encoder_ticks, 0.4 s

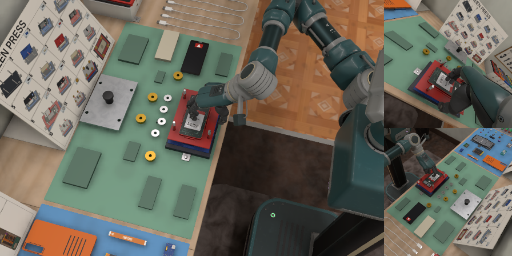R joints 96 50 -87 136 -119 90 -95, 438 -85 75, 0 0 -100, 100 0 0, 58, tips 15 10 124, 23 84 125, 6 83 126, -10 40 66, -21 39 60. Torso joints 590. Base. Camera 351 498 1051, 11 -48 -87, -97 -26 2
3143,2620,1055,3599,695,3071,973,58,15,10,124,23,84,125,6,83,126,-10,40,66,-21,39,60,590,0,0,2048

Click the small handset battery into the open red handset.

3119,2623,1038,3602,661,3060,979,58,15,10,124,23,84,125,6,83,125,-10,40,66,-21,39,60,590,0,0,2048
